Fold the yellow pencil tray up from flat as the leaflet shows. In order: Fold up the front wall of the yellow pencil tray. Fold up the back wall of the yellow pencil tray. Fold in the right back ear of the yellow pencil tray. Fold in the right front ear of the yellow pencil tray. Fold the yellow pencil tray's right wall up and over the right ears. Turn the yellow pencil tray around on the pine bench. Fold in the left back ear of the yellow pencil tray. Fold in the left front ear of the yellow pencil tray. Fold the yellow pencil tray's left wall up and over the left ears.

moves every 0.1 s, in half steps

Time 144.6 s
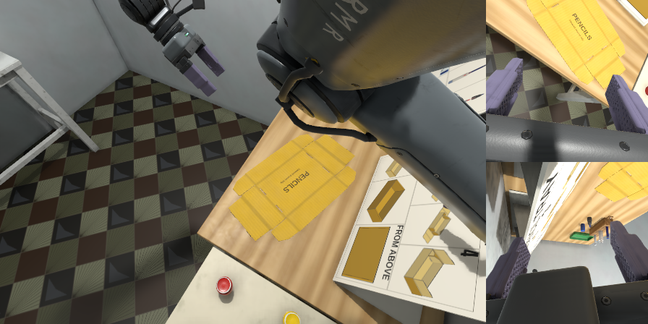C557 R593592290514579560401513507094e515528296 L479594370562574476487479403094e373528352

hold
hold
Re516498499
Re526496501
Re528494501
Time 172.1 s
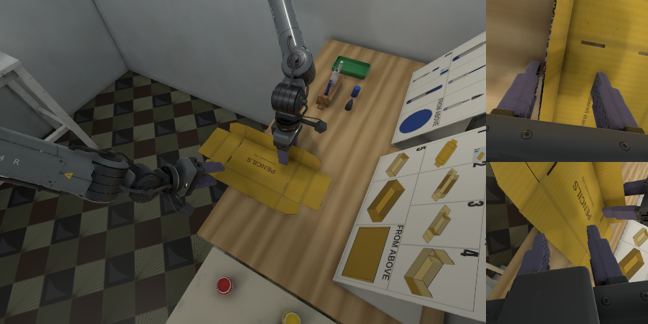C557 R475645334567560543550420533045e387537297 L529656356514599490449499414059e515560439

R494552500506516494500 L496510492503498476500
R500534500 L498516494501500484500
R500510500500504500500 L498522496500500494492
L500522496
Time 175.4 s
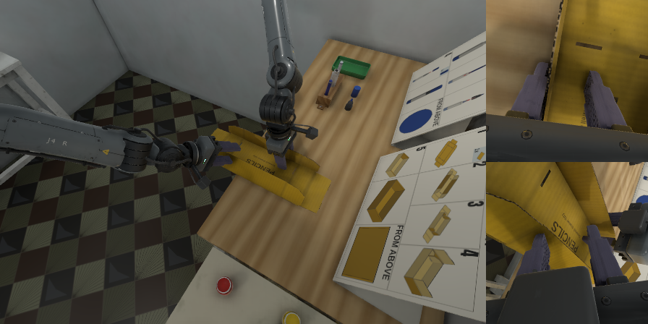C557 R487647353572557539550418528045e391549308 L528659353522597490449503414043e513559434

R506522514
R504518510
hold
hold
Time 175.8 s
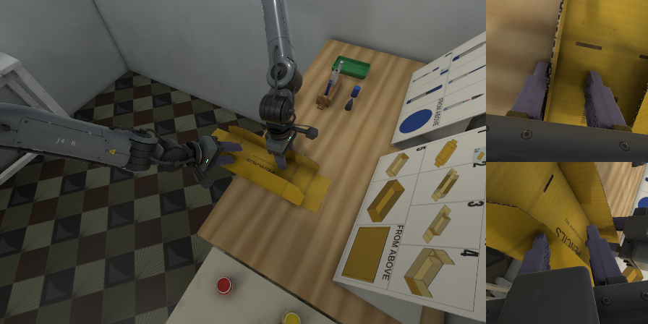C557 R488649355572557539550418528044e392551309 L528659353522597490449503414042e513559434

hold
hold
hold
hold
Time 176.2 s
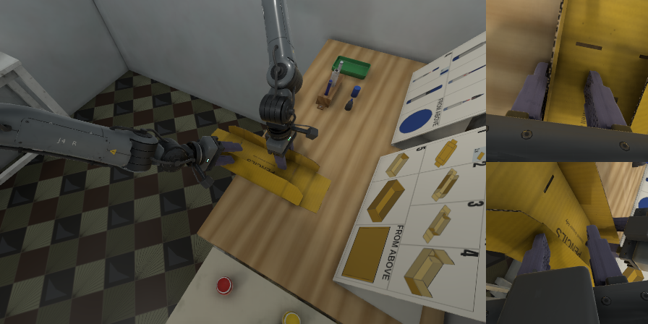C557 R488649355572557540550418528044e392551309 L528659353522597490448503414042e513559434

hold
hold
R500508504
hold
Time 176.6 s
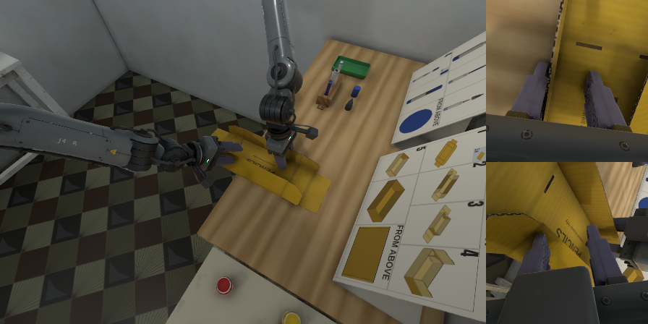C557 R488649355572557540550418528044e392551309 L528659353522597490448503414043e513559434

hold
hold
hold
hold
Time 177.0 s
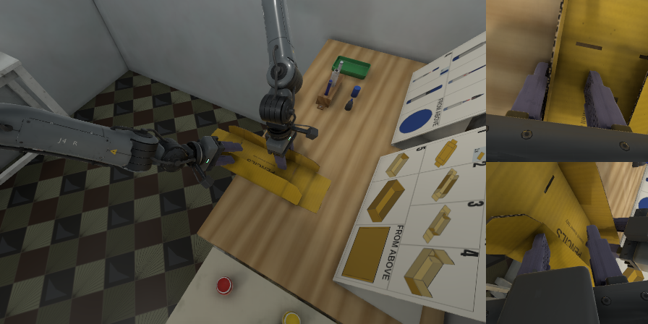C557 R488650355572557539550418528044e392551309 L528659353522597490448503414043e513559434

hold
hold
hold
R492498486500514504460
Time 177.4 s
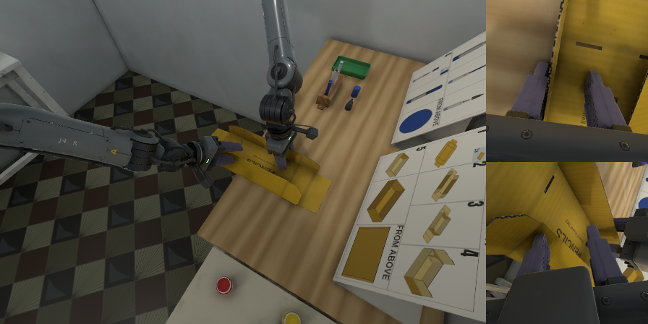C557 R488650355572557539550418528044e392551309 L528659353522597490448503414043e513559434

R485490471498526510460
R477490461496530512460
R471490461498530512500
R467496465498530512500
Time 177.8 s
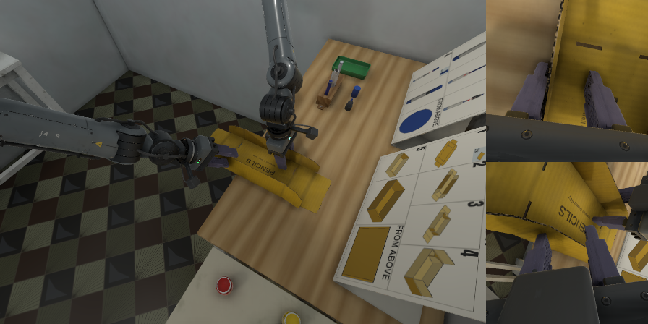C557 R484647348573564523562423516034e385548310 L528659353522597490449503414043e513559434

R467500467498530510466
R463506469498530510500
R461512473498530512500
R463518481498530512500
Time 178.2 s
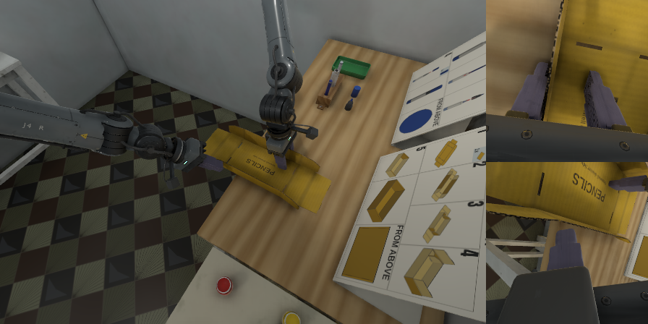C557 R476648341571570505570429502000e378546312 L528659353522597490449503414043e513559434

R465526485498530510500
R465530485496530510500
R468526493496528510500
R473516519498518508500
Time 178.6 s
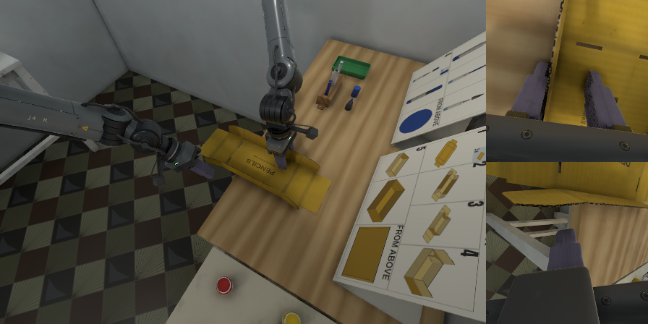C557 R469654338565576489574435487000e375549320 L528659353522597490449503414043e513559434

R480506547
R486502559
R492500560
R514500564
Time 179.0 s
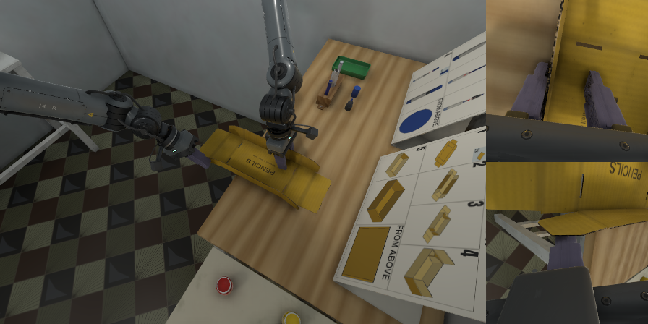C557 R466654350563577487575436485000e374552327 L528659353522597490449503414043e513559434

R542500567
R564500546
R571500518
R564500490
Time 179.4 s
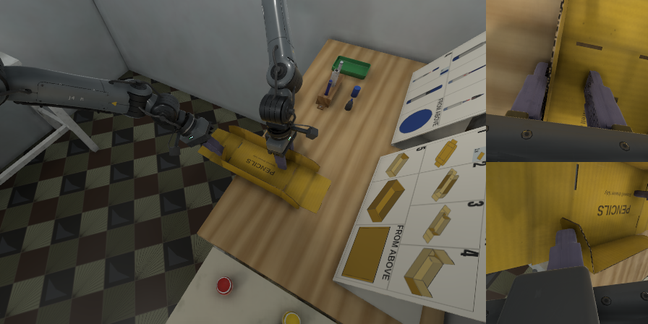C557 R476655360563576487575436485000e381559335 L528659353522597490449503414043e513559434

R553500472
R537500457
R524500451
R509500468
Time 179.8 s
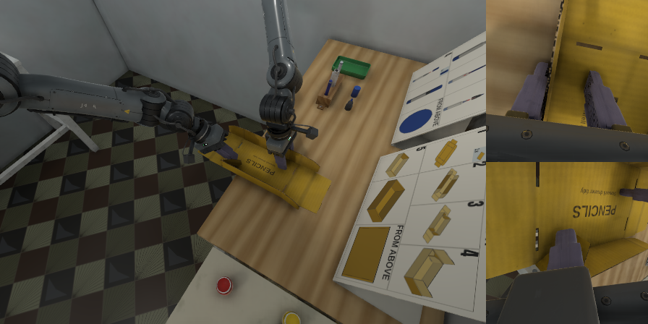C557 R487655352563577487575436485000e386560332 L528659353522597490449503414043e513559434

R504494490
R502464508
R509436522e488490486
R516444545
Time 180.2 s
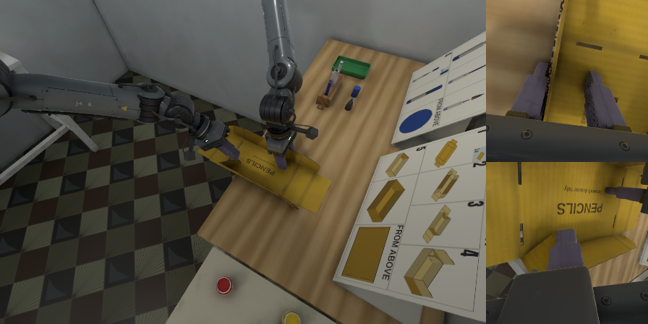C557 R489647353563577487575436485000e385559330 L528659353522597490449503414043e513559434

R522466569
R523484583
R523494583
R523500583
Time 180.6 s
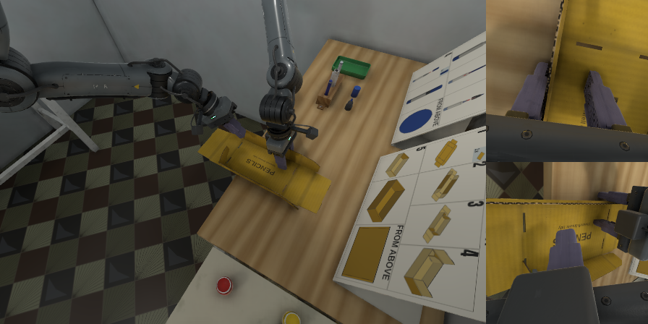C557 R494642368563577487575436485000e389563340 L528659353522597490449503414043e513559434

R523502583
R523512581
R521526575
R512550548
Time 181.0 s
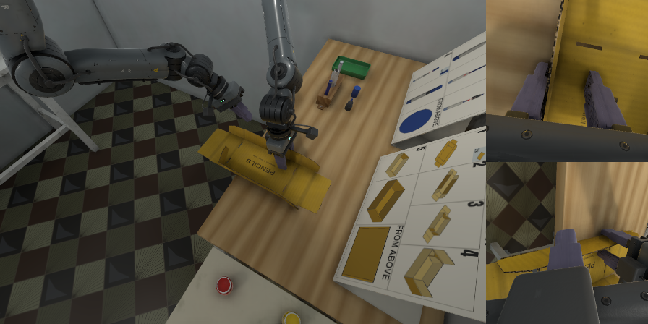C557 R499644386563576487575436485000e397568355 L528659353522597490449503414043e513559434

R499568518
R474548495
R454514488
R441502482
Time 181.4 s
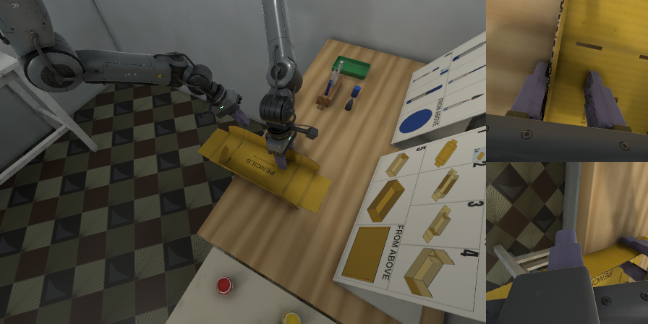C557 R497654390563576487575435485000e397568357 L528659353522597490449503414043e513559434

R443500478
R451500460
R458502439
R485502426
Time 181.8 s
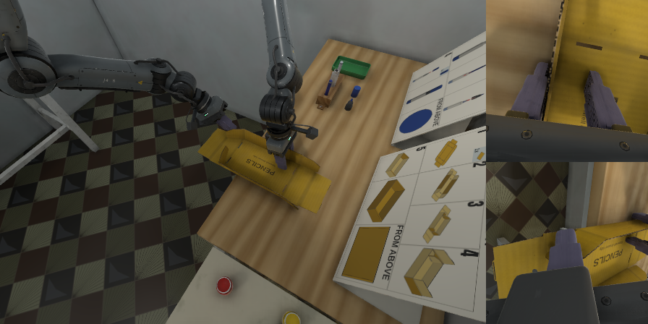C557 R486654382563576487575436485000e388565349 L528659353522597490449503414043e513559434

R514500427
R538500445
R547500464
R548500486
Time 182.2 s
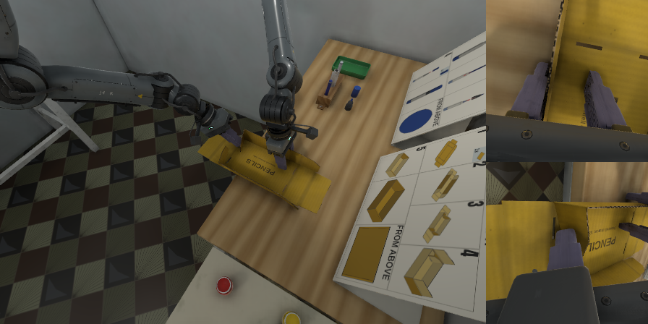C557 R491654368563576487575436485000e391564342 L528659353522597490449503414043e513559434

R542500495
R524500499
R506500500
hold
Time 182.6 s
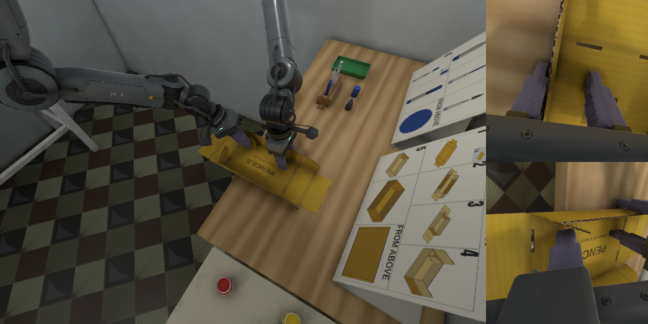C557 R497654368563577487575436485000e395566342 L528659353522597490449503414043e513559434

hold
hold
R498500502
R498502502
R496502502
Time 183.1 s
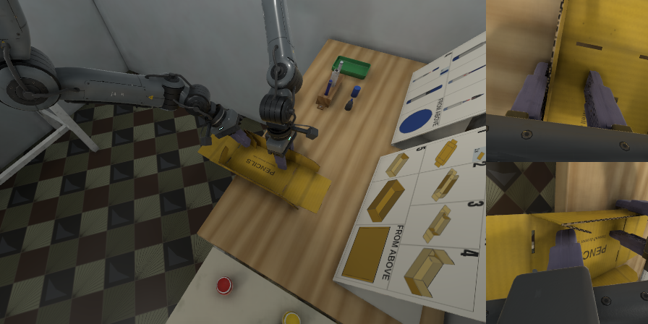C557 R497655368563576487575436485000e395566342 L528659353522597490449503414043e513559434

hold
hold
hold
R496462494502500494500
R488428492504502490500
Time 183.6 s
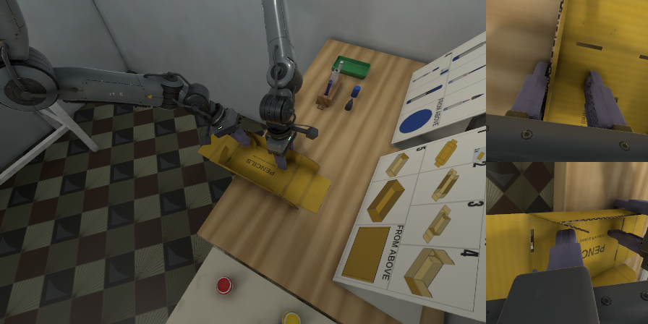C557 R497651368565575487574434484000e393565341 L528659353522597490449503414043e513559434

R460438495504504488500
R434462506506504486540
R418486513506504488540
R414502515504504488540
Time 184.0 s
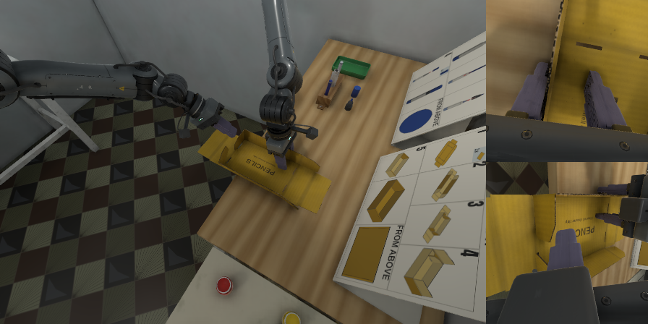C557 R487642368570570488568429480000e380559337 L528659353522597490449503414043e513559434

R417516523504504486540
R419526531504502486540
R425534537504502488529
R429540540504504488500
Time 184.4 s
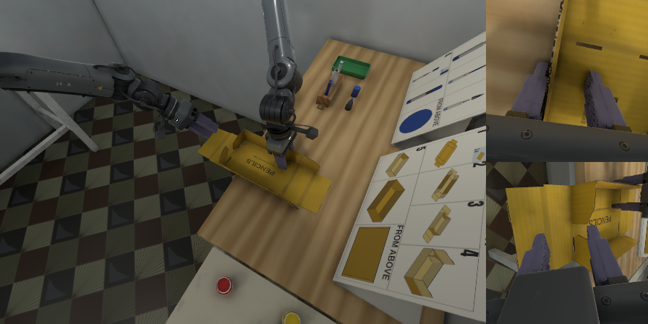C557 R467647375577563489559423476052e373556342 L528659353522597490449503414043e513559434

R433542540504504488500
R437546536504504488500
R451562528504504488500
R471576517504502488500
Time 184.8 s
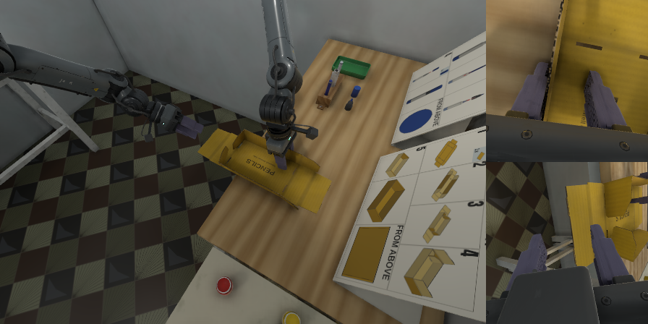C557 R454658383583555488550418472052e374558355 L528659353522597490449503414043e513559434

R494582504
R510582492
R525550483
R533510477500500502500
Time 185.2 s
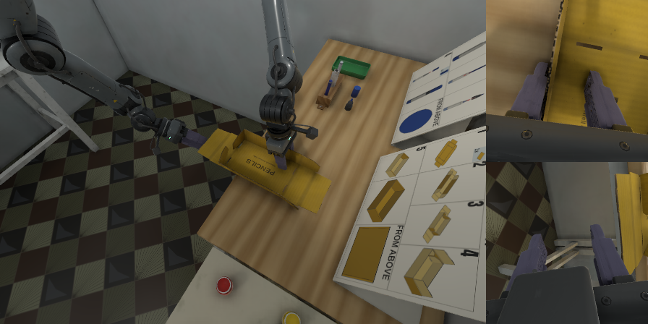C557 R456673382585552489547417471052e388564367 L528659353522597490449503414043e513559434

R519466479
R508430490
R506414492e441472428
R522412485
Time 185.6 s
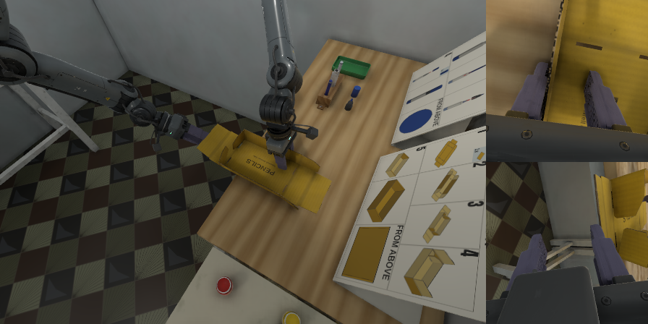C557 R460663379584553489548417471052e378560353 L528659353522597490449503414043e513559434

R539418475
R553428466
R563446462
R563464460
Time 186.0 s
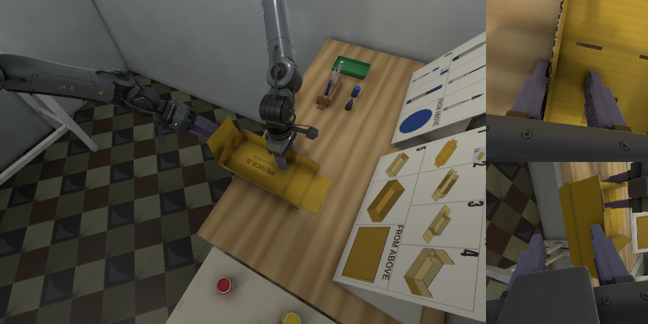C557 R471645372584553489548417471052e375557341 L528659353522597490449503414043e513559434

R557482464502500500500
R551494466502500504500
R541504473504500508500
R533510479508500514500
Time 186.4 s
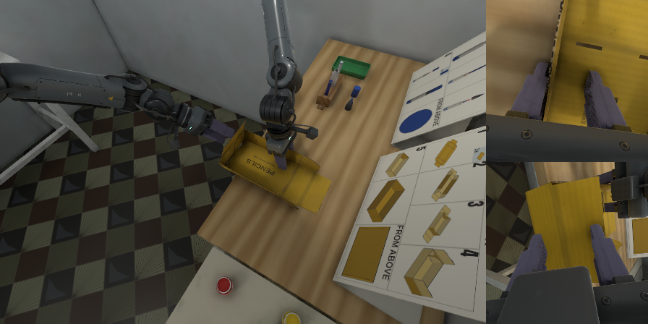C557 R483643365582556490551419469052e379558336 L528659353522597490449503414043e513559434

R518516487511500518500
R504516496513500520500
R496512500508500514500
hold
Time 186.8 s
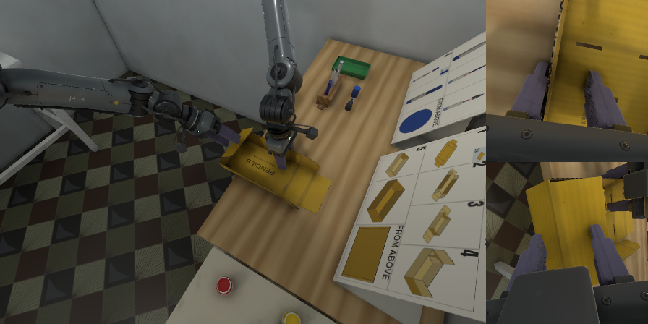C557 R486645363575566494560429464052e381558332 L528659353522597490449503414043e513559434

hold
R496502500500500502482
hold
R498502500
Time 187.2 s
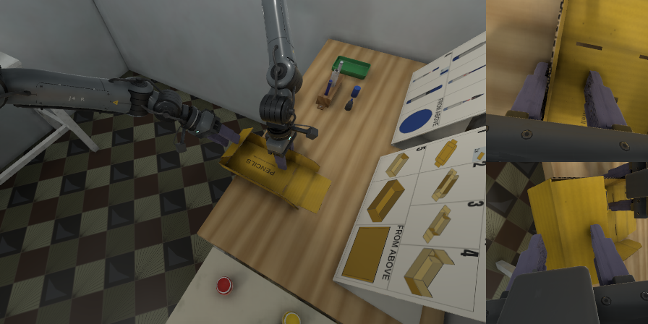C557 R485646363575566494560429464052e381558332 L528659353522597490449503414043e513559434

hold
hold
hold
R498504500502500500500
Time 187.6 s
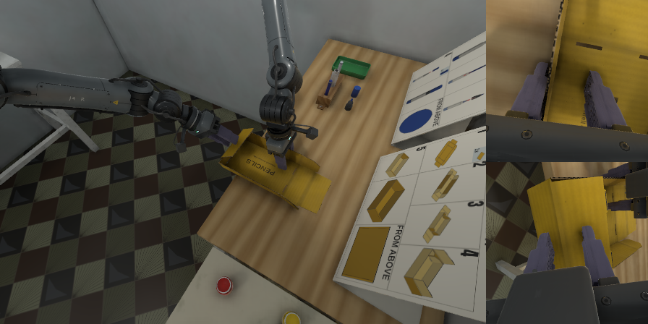C557 R485646363575566494560429464035e381558332 L528659353522597490449503414043e513559434

R500510504504496498500
R500518506508492496500
R502520506510490494500
R500520506510488496500
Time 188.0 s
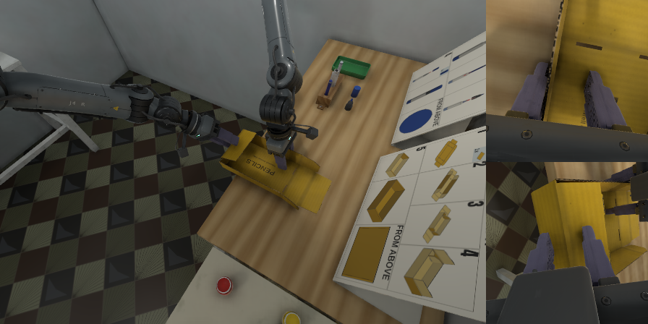C557 R486648364577563501559428463035e382558330 L528659353522597490449503414043e513559434

R500520508512488498500
R502524510514488502490
R504524510520488513500
R502524512527488523500
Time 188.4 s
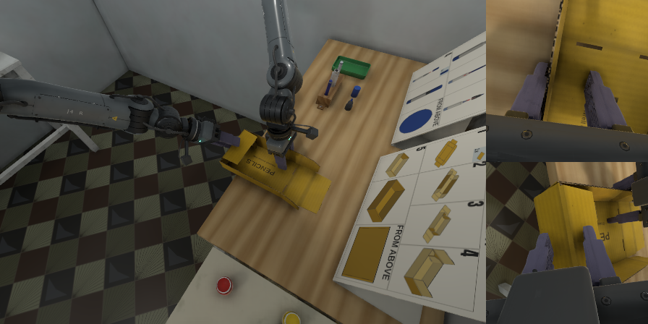C557 R487648364578561513561431461031e384556325 L528659353522597490449503414043e513558434

R498528514529488529500
R501534516531488533500
R503538520533488533500
R501540520533490533490
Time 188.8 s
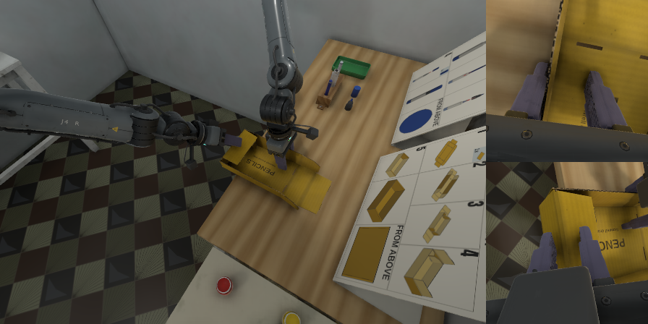C557 R488647364568567529571447454029e388554317 L528659353522597490448503414043e513558434

R499544520533490535500
R500502506498500498500 L500500506500500500500
R500504508
hold
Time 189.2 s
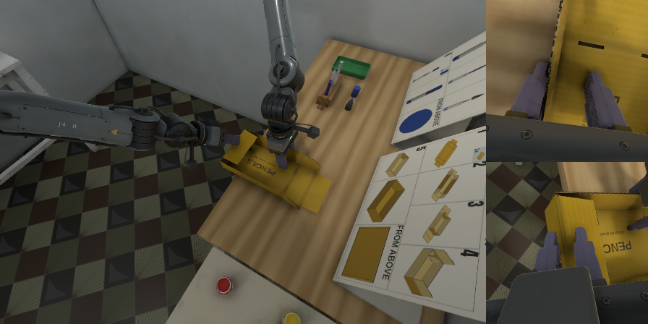C557 R487646365566567535574453452020e388553315 L528659353521597489448502415043e514559435

L502502500
hold
hold
hold
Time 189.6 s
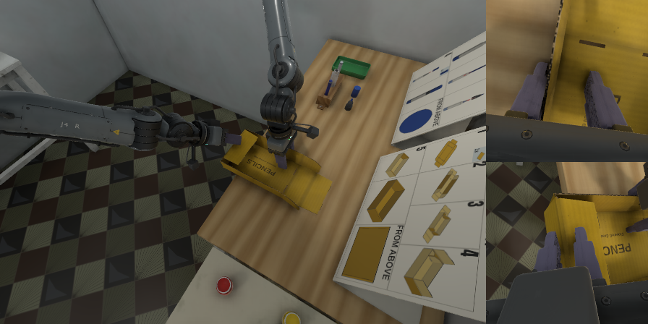C557 R488646365565567536574453452019e388553315 L528659353522597490448502414043e513559435

hold
R490484502488506508540
R482458507479512517500
R478442505477516517500
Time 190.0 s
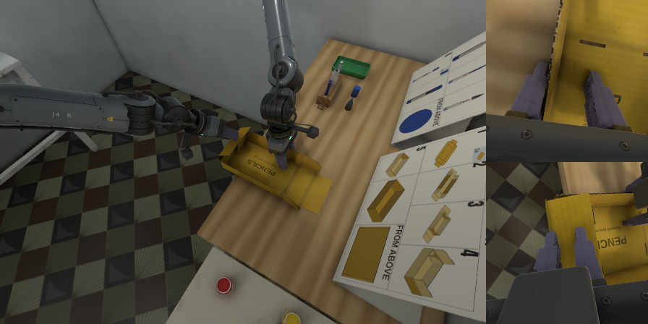C557 R486640366562575525575454453027e385552315 L528659354522597490448503414043e513559435

R478442493476516515500
R471452481477514517500
R469462469477514517500
R467474459476514515500 L498502500
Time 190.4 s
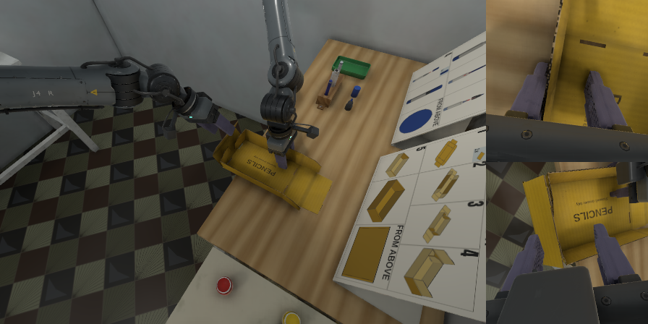C557 R480630362554584506575455452059e379549316 L528659354522597490448503414043e513559435

R468484455476512513500
R481492471484508509500
hold
hold
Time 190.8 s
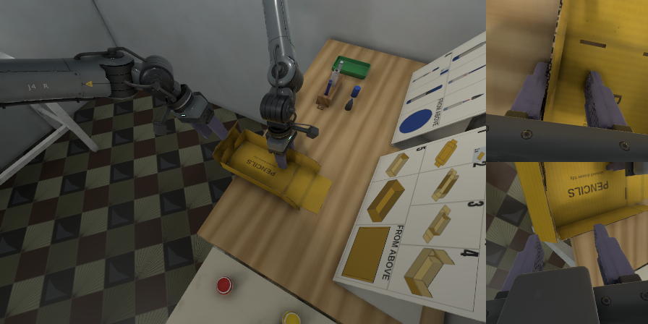C557 R476628356549587494576454453059e377548316 L528659354522597490448503414043e513559435

hold
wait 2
R502502498
hold
hold
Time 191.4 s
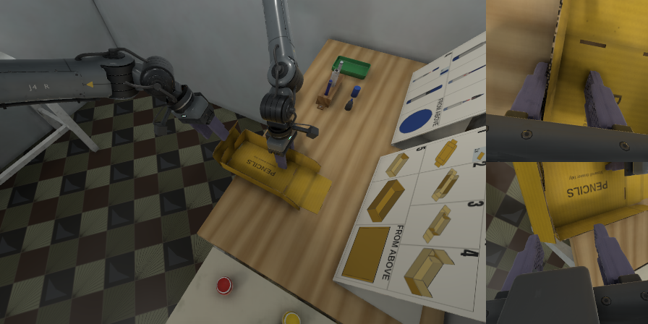C557 R476628355549587493575454453059e378548316 L528659354522597490448503414043e513559435

hold
R489518528498496488474
R478536557495494476500
R476550565495492472500
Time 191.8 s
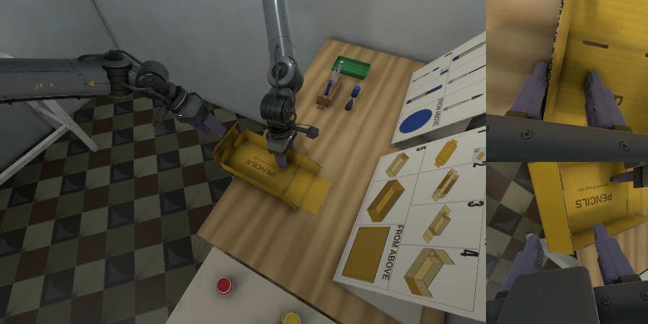C557 R473633363559581494571445456059e376550321 L528659353522597490448503414043e513559435

R486558553495492472500
R501566534495492472500
R517564519495492474500
R536530495497494484500
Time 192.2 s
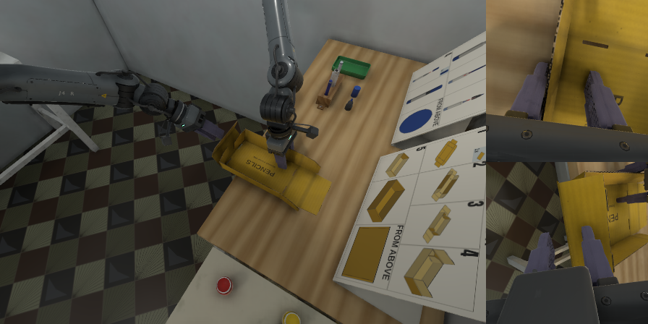C557 R475647370574567495561430463033e378556331 L528659354522597490448502414043e513559435

R549496474
R553492464
R547504470
R529512485504496498500
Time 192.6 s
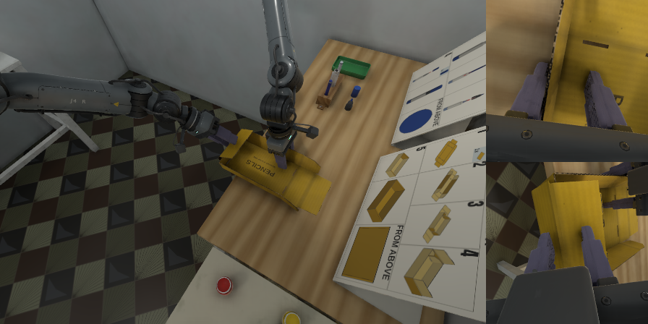C557 R486646363575566495560429463033e384558328 L528659354522597490448502414043e513559435

R510516500508492496500
R500518504508490496500
R500520506510488496500
R500520508512488498500
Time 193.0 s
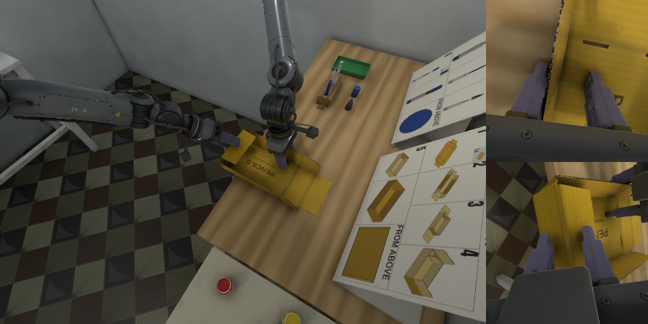C557 R487649363578562506560429463035e386557325 L528659353522597490448503414043e513559435

R500522508512490500500
R498520510
hold
hold
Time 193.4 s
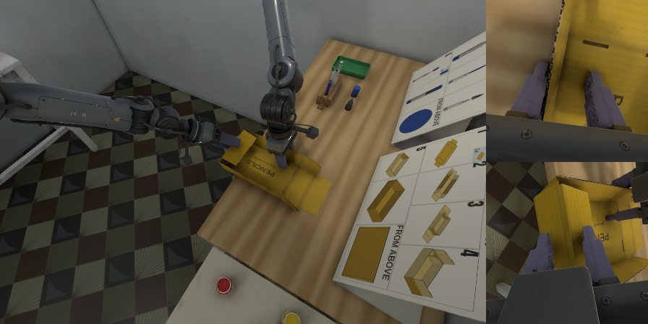C557 R487649363579560510559428462035e387557324 L528659353522597490448503414043e513559435

hold
hold
hold
hold
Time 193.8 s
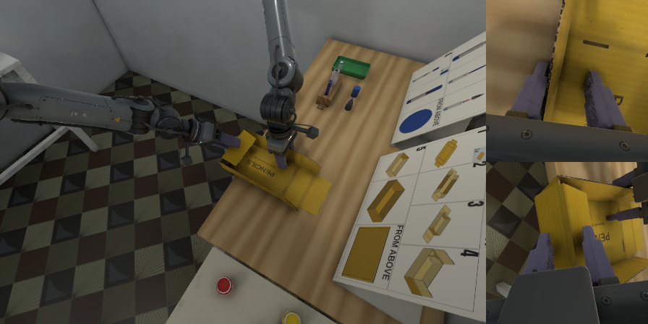C557 R487650363579560509559428462035e387557324 L528659353522597490448503414043e513559435

hold
hold
hold
hold
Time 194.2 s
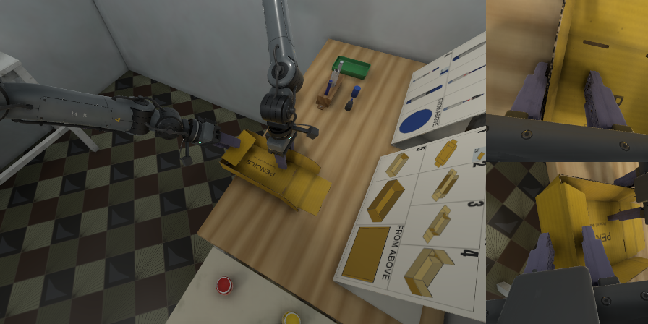C557 R487650364579561510559429462035e387557324 L528659353522597490448503414043e513559435

hold
R498512508
hold
hold
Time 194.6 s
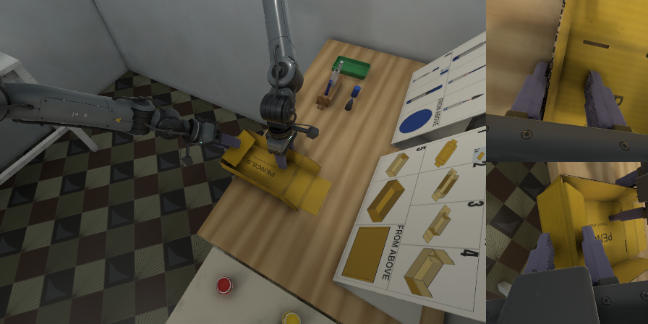C557 R487651364579561510560429462034e387557324 L528659353522597490448503414043e513559435

hold
R498508508502498504500
hold
hold
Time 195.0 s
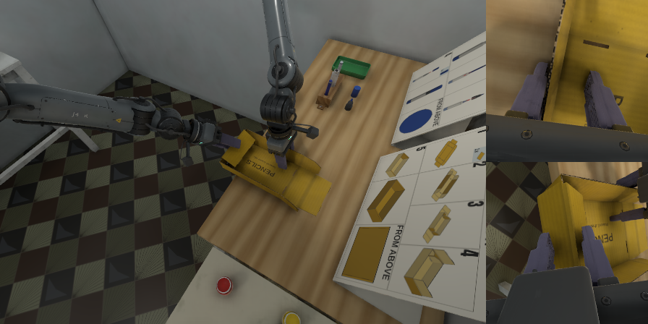C557 R487651364578561510560430462034e387557324 L528659353522597490448503414043e513559435

hold
hold
hold
hold
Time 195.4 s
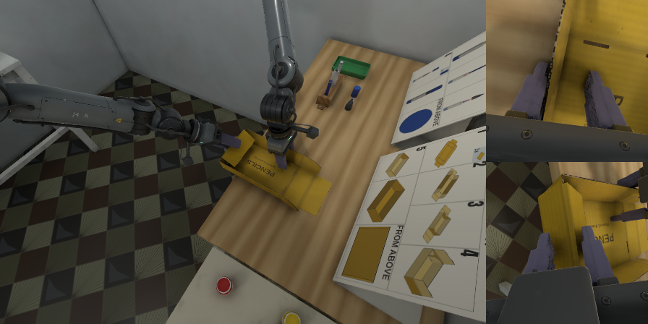C557 R487651364578562511560430462034e387557324 L528659353522597490448503414043e513559435

hold
hold
hold
hold
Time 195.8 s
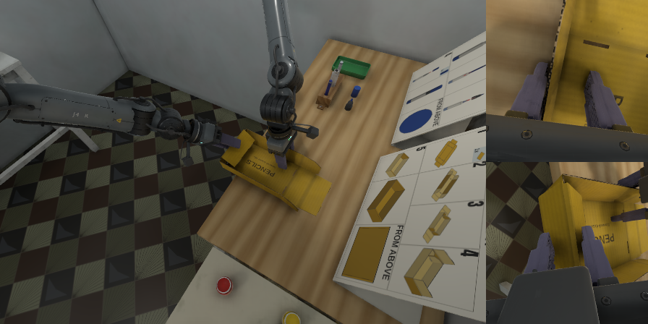C557 R487651364578562511561430462034e387557324 L528659353522597490448503414043e513559435

hold
hold
R498488504504500504496
R498472502508500508490
